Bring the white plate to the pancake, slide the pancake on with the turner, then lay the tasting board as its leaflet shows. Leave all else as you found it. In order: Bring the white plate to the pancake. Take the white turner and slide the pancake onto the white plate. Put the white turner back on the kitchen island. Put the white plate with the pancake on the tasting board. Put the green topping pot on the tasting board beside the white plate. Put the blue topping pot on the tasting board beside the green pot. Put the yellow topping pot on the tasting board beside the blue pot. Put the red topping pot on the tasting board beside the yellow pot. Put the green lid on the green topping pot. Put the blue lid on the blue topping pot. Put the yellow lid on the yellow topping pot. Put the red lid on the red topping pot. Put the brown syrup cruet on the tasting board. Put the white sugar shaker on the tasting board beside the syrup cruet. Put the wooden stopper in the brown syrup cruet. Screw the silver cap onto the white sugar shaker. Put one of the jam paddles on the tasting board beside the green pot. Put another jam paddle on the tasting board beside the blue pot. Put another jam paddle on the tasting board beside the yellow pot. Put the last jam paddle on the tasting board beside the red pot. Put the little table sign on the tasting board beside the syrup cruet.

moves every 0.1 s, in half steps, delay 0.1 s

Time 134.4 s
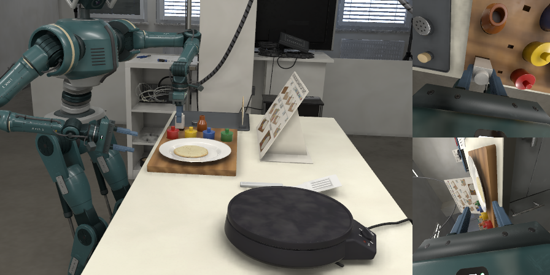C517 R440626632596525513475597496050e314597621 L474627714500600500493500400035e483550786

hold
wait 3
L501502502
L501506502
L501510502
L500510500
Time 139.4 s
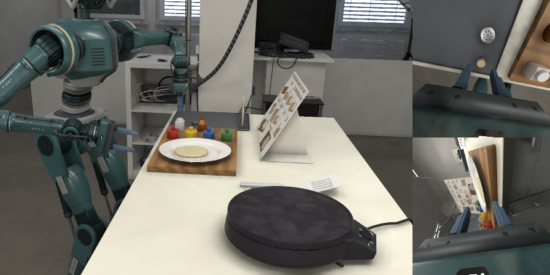C517 R440626632596525513475597496050e314597621 L474625750500600500493500400041e459550822

L500542500
L499544498
L498536501
L500524500
L500512500
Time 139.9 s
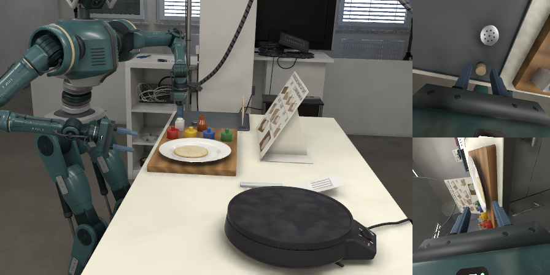C517 R440626632596525513475597496050e314597621 L474635750500600500493500400041e462552819

L500504500
hold
L500500500500500500460
hold
hold
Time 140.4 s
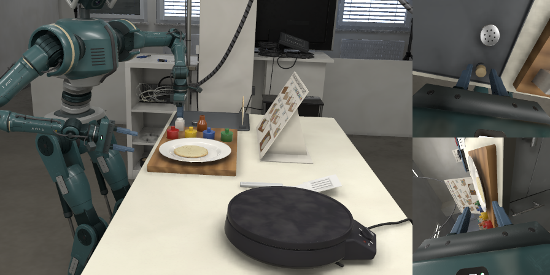C517 R440626632596525513475597496050e314597621 L474637750500600500493500400034e462552819

hold
hold
hold
L500496500
L500482500
L502462499
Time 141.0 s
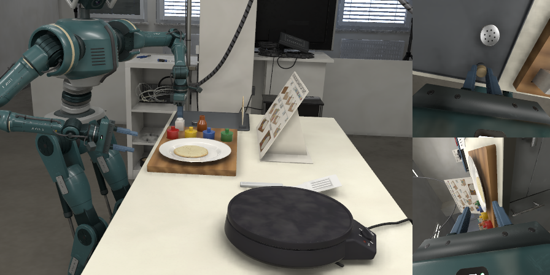C517 R440626632596525513475597496050e314597621 L474636750500600500493500400021e462552819

L503436497
L505416491
L518418471
L535432448
L550458427e564470432
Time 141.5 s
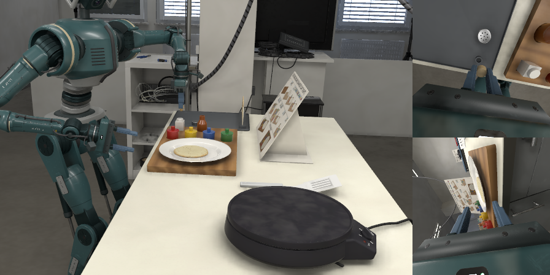C517 R440626632596525513475597496050e314597621 L476619747500600500493500400021e461548820

L556484416
L559496412
L557498413
L555500418
L550502427
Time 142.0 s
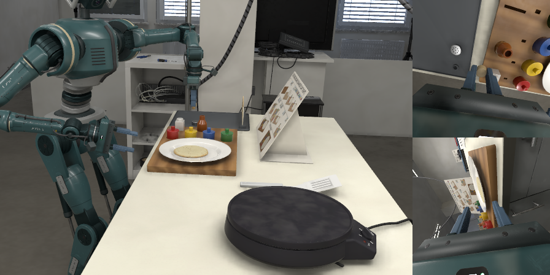C517 R440626632596525513475597496050e314597621 L489613727500600501493501400021e478543798

L534506451
L519510473
L510508487
hold
hold
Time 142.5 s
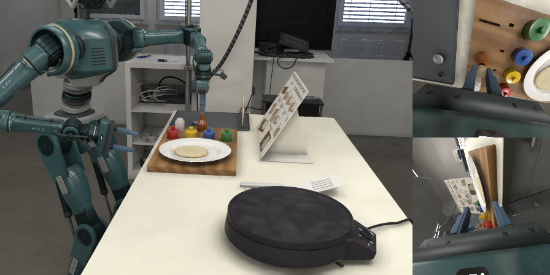C517 R440626632596525513475597496050e314597621 L498614712500600500493500400021e484544785

hold
hold
hold
L499500503
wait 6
L502504499
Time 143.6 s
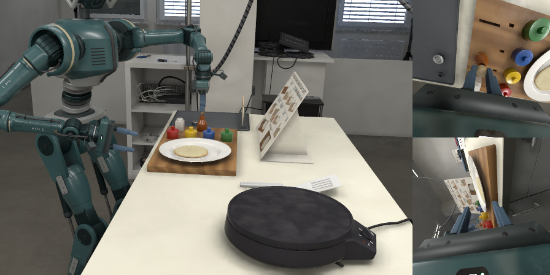C517 R440626632596525513475597496050e314597621 L498614712500600500493500400021e483544785

L501506497
L501510497
L499510498
L500510500e500496500
L500510500
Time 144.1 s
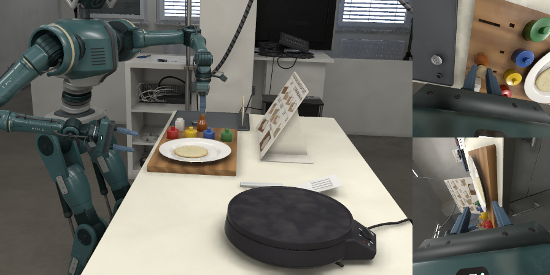C517 R440626632596525513475597496050e314597621 L499616712500600500493500400021e484545785

L500508500
L500510500
L500510500
L500510500
L500508500
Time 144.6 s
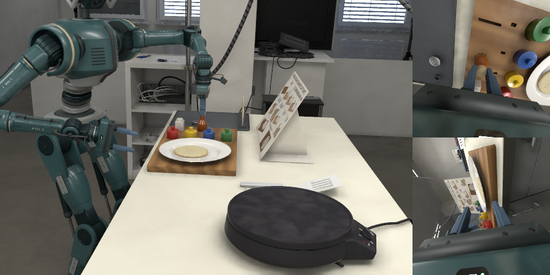C517 R440626632596525513475597496050e314597621 L499619712500600500493500400021e484546784

hold
hold
L500500500
hold
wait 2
L502500499500500500513
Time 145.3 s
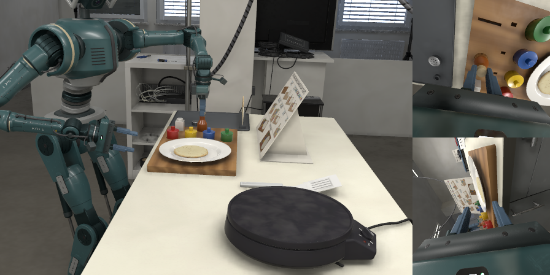C517 R440626632596525513475597496050e314597621 L498619712500600500493500400021e484546784

hold
hold
hold
hold
L498486501
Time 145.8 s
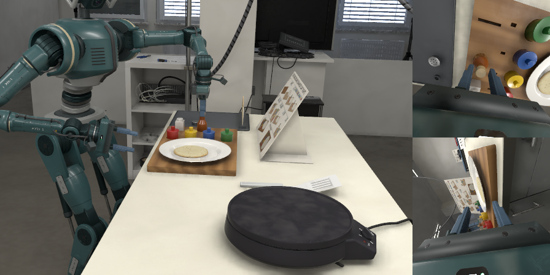C517 R440626632596525513475597496050e314597621 L499619712500600500493500400034e484546784

L499468503
L497448514
L494436531
L488450559
L483478588
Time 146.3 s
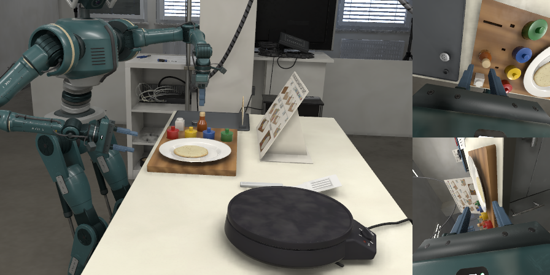C517 R440626632596525513475597496050e314597620 L498607717500600500492500400034e482542789

L477498601
L477508605500500500518
L481530593
L483556579
L489574550e470516532
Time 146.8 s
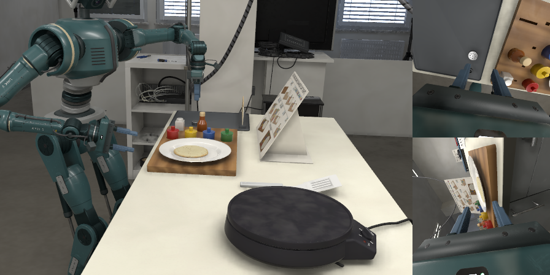C517 R440626632596525513475597496050e314597620 L492610743501600499492499400052e468545813

L494580522
L500566506
L501548502
L500524500
hold
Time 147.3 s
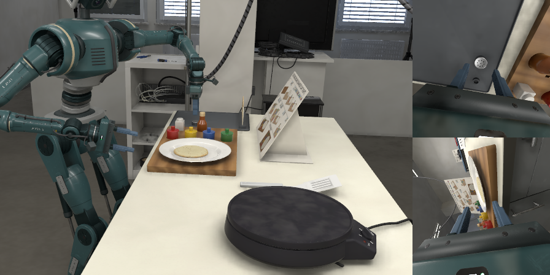C517 R440626632596525513475597496050e314597621 L491628749500600500492500400052e465549816

hold
hold
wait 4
L500514500
L501530502501500502500
L501542502
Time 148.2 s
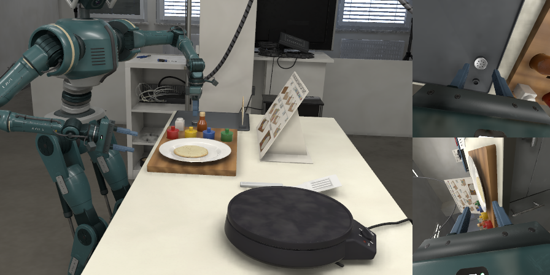C517 R440626632596525513475597496050e314597621 L491629748500600500493500400052e466550816

L500544500
L500536500
L500524500500500500460
L500512500500500500460
L500504500500500500460
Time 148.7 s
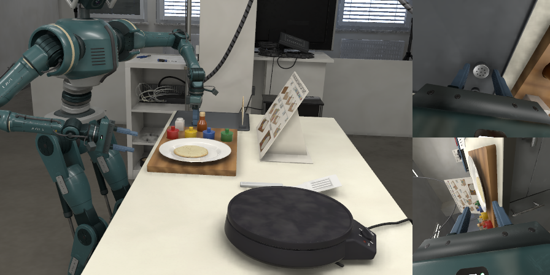C517 R440626632596525513475597496050e314597621 L491639749499600500493500400046e468552813

L500500500500500500463
L500498500500498500500
L500486500500488500500
L500470500500474500500
L499456498500454500500
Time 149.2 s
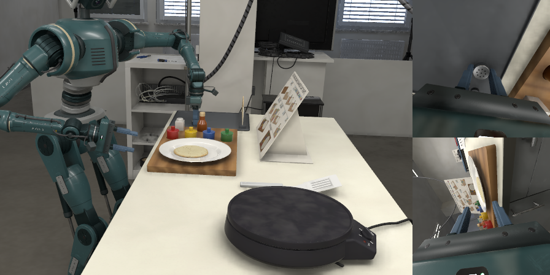C517 R440626632596525513475597496050e314597621 L491638749499600500497500400035e467552814

L498446494502434499500
L495446487502424499500e501484502
L491452480500418500500e505484496
L487460469500416500500e512488486
L483470459500416500500e519492479
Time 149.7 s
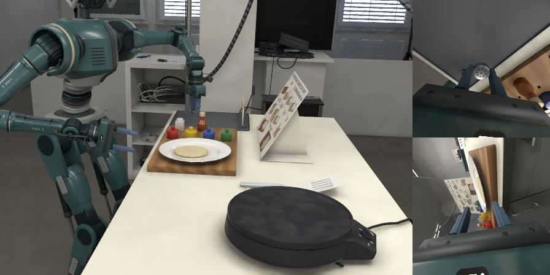C517 R440626632596525513475597496050e314597620 L490624746500600500556501417035e466549815

L477480451500414500500e526494469
L474488444500414500500e531496461
L475496445500414500500e532496456
L477498451500414500500
L480500458500414500500
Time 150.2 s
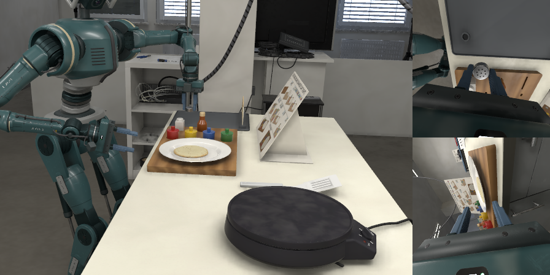C517 R440626632596525513475597496050e314597621 L484619734499600500597501476035e474547805

L483502466500416500500
L485500465499412498500
L485500465499414498500
L485500465500416500500e516500467
L486500467500416500500e516498465
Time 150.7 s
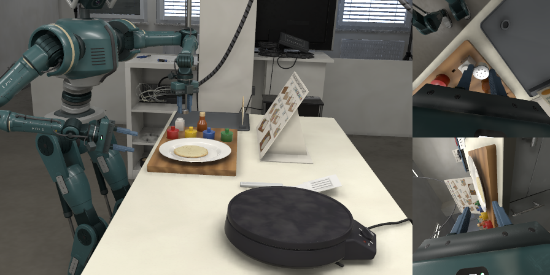C517 R440626632596525513475597496050e314597621 L479619722500600500579500561035e479549796

L485500469500420500500
L487502473500430500500
L492506482500452500500
L496510491500474500500
L498506496500488500500
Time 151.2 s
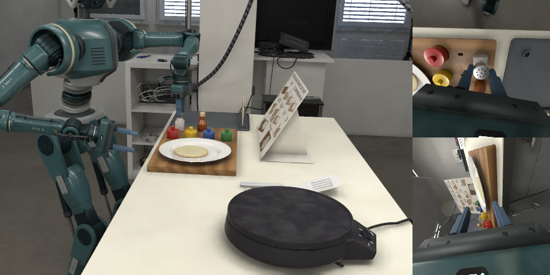C517 R440626632596525513475597496050e314597621 L475620714499600500525500597035e483550788

L499502498
hold
hold
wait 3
L498502501
L499506503499500498500
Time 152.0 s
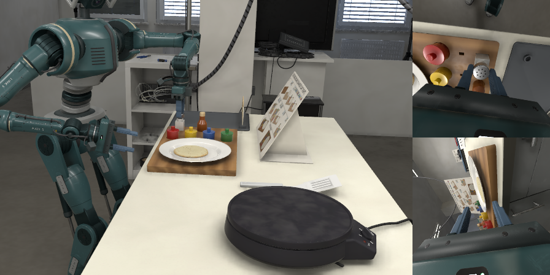C517 R440626632596525513475597496050e314597620 L475621714499600500520500598035e483550787

L499508503
L498508501
L498510501
L500512500
L500508500
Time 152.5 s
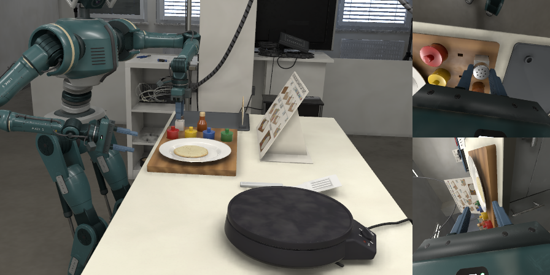C517 R440626632596525513475597496050e314597620 L475623714500600500520500598035e483551788

hold
hold
L500504500500542500500
L501504502500586500500e501488497
L501504502500600500500
L501504502500600500500
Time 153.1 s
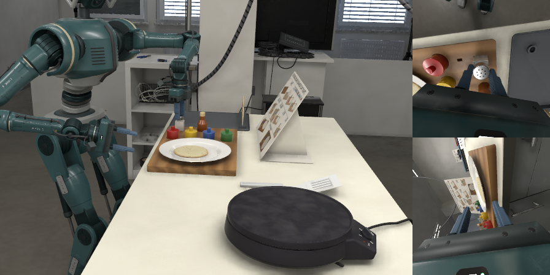C517 R440626632596525513475597496050e314597620 L475624714500600499550500587035e483551788

L501504502502602499500
L501504502502604499500
L503504501502602499500e503494497
L503504501502602499500
L503504501501604497500
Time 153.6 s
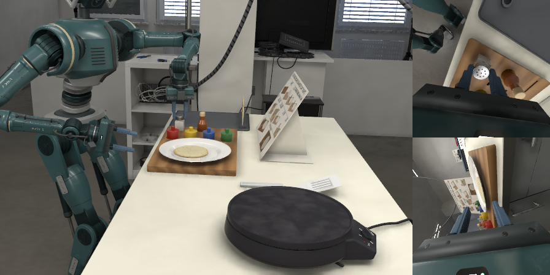C517 R440626632596525513475597496050e314597620 L475624714500600499600500509035e483549787

L503504501499602498500e500490500
L503504501500604500500
L503504501502602499500
L503504501501604497500
L503504501499602498500e500492500
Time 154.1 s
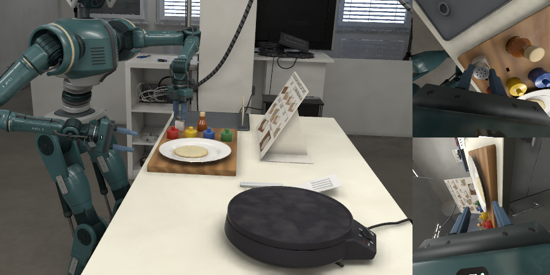C517 R440626632596525513475597496050e314596620 L475624714500600500570500429035e483547786

L504504500500602500500
L504504498500602500500
L502504499499602498500
L502504499499602498500e500494496
L502504499500604500500
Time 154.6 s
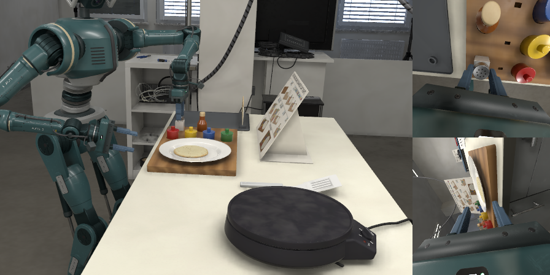C517 R440626632596525513475597496050e314596620 L475624714500600500481500402035e483546786

L502504499500602500500
L502504499500602500500e501490497
L500504500499596498500
L500504500499560498500
L502504499500520500512
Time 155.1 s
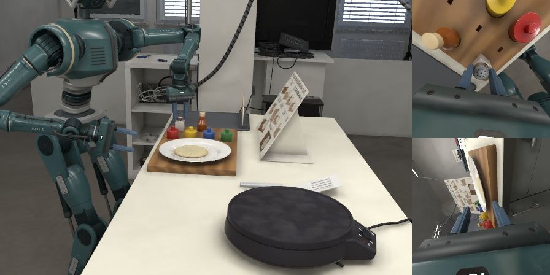C517 R440626632596525513475597496050e314597621 L475624714500600499409500460035e483544785

hold
hold
L500500500
L498498501500494500500
L500498500500458500500
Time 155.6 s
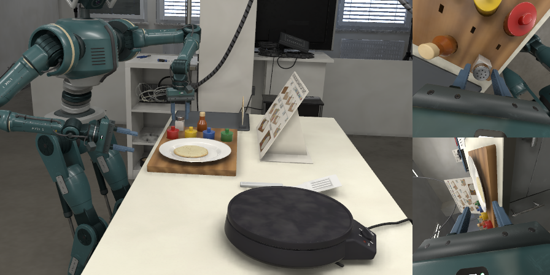C517 R440626632596525513475597496050e314597621 L475625714500600499403500476047e484544785

L502500499500418500500
L501500502500400500500
L501500502500400500500e500500504
L500502500500398500500
L500500500500400500500
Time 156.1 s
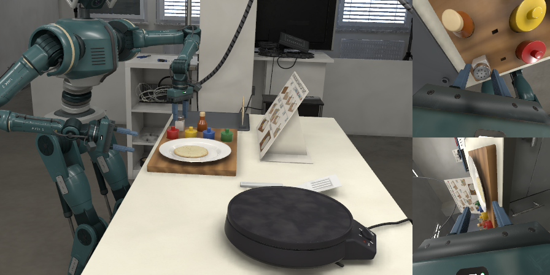C517 R440626632596525513475597496050e314597621 L475625714500600500442500418047e483545786

L500500500498398501500
L500500500498398501500e499502503
L498500501500398500500
L500500500500400500500
L500500500500398500500
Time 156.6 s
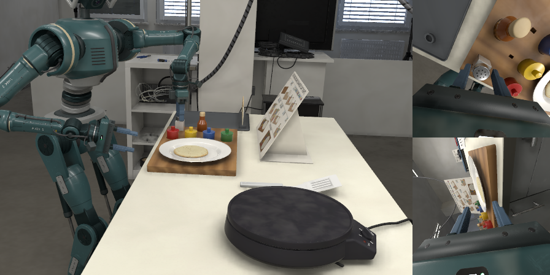C517 R440626632596525513475597496050e314597621 L475625714500600500535500406047e483546786

L501500502500398500500
L501500502500398500500e499504503
L498500501498400501500
L497500499497398499500
L500500500500400500500e500506500
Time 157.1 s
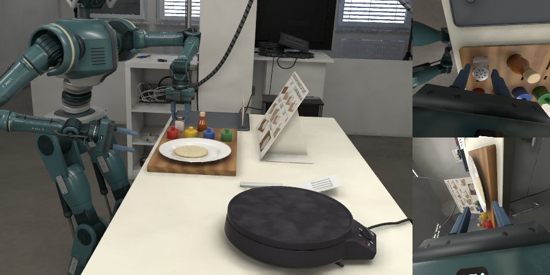C517 R440626632596525513475597496050e314597621 L475625714500600500597500476047e483549787

L500500500500398500500
L499500498500400500500
L500500500500398500500e500506500
L500500500500398500500
L500500500500398500500
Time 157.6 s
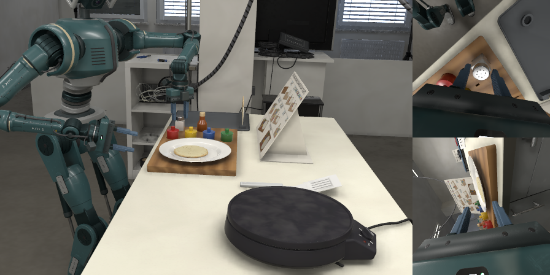C517 R440626632596525513475597496050e314597621 L475625714500600500575500566047e483551787

L500502500500404500500e500504500
L500502500500442500500
L499500498500480500500
hold
hold
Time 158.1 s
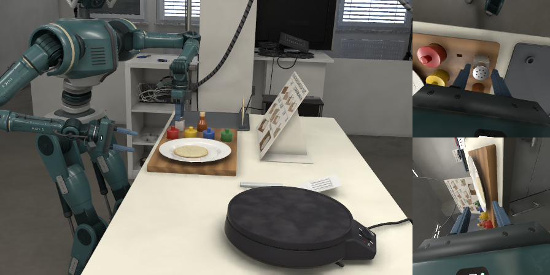C517 R440626632596525513475597496050e314597621 L475625714500600500519500598047e483552787

L500500500500502500460
L500500500500500500460
L500500500500500500460
L500500500500500500464
hold
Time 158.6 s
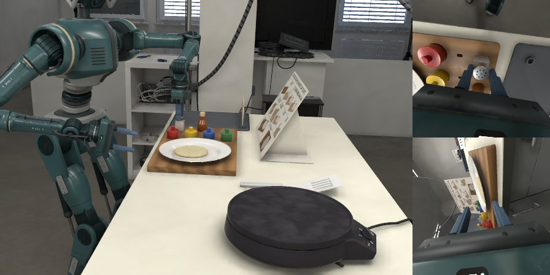C517 R440626632596525513475597496050e314597620 L475625714500600500519500598035e483552787

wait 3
L500500500500544500500
L501500502500586500500
L501500502500600500500
L500500500500602500500e502486499
L502500499500602500500
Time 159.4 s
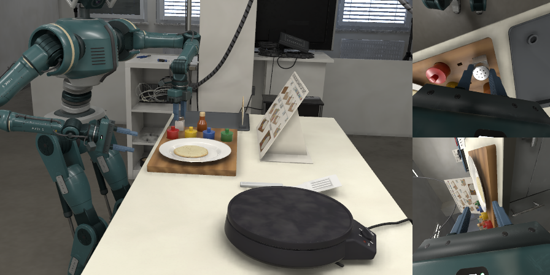C517 R440626632596525513475597496050e314597620 L475625714500600500557500582035e483551788

L502500499500602500500
L503500501499600498500
L501500502499600498500
L500500500502602499500e501488497
L502500499502602499500
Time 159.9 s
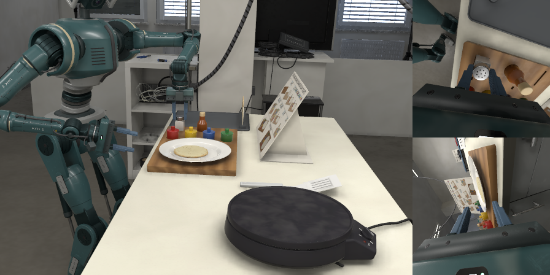C517 R440626632596525513475597496050e314597621 L475625714500600499599500489035e483549787

L502500499500602500500
L503500501500602500500
L502500499500602500500e501488497
L502500499501600497500
L502500499501602497500
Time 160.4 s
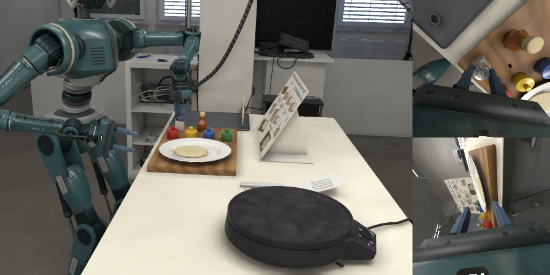C517 R440626632596525513475597496050e314596620 L475625714500600499547500412035e483547786

L500500500500602500500
L500500500500602500500
L502500499500602500500e501490497
L502500499501602497500
L499500498501600497500
